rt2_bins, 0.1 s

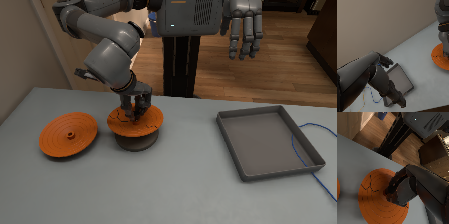R 565 -231 80, 20 -4 -98, -83 52 -19, 21, tips 16 27 123, 25 66 125, 6 63 124, -14 42 57. L 520 27 276, 0 0 -100, -100 0 0, 96, tips 17 13 122, 29 -106 123, 6 -107 125, -18 -107 121. Base. Camera 976 -170 517, -68 6 -73, 9 100 0

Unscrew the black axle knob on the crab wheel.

0 127 128 128 129 128 127 238 128 127 129 128 128 128 128 128 128 128 128 128 128 128 128 128 128 128 0 128 128 128 128 128 128 128 128 128 128 128 128 128 128 128
